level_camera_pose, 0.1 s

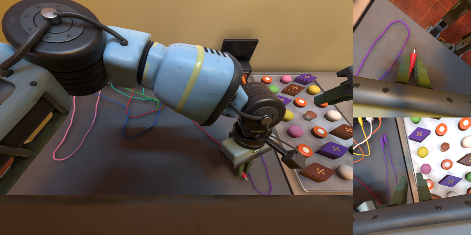R 347 245 220, -1 94 35, 100 1 0, 19. L 176 399 103, 15 94 -31, -91 1 -41, 11. Base. Head 0 55. Camera 429, 0 82 57, 100 0 0
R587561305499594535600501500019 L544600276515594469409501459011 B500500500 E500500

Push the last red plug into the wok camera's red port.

L543589276513594469407500463000
